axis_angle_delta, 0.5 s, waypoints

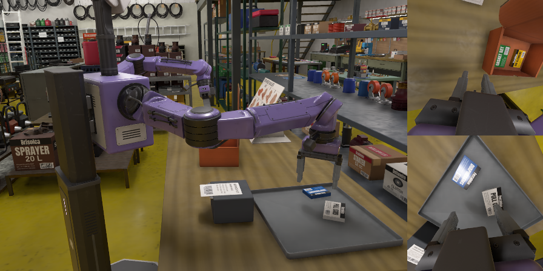R 400 -651 89, -1 3 -100, 45 -89 -3, 86. L 531 71 152, -5 -29 -96, -61 -75 26, 33. Base. Camera -346 -1184 486, 54 80 -28, 82 -57 -3

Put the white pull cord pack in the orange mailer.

right position: 1.0 -5.4 -1.8; rotation: -0.39 -0.10 0.91 4.4
left position: 0.0 0.0 0.0; rotation: 0.01 0.94 -0.34 0.1
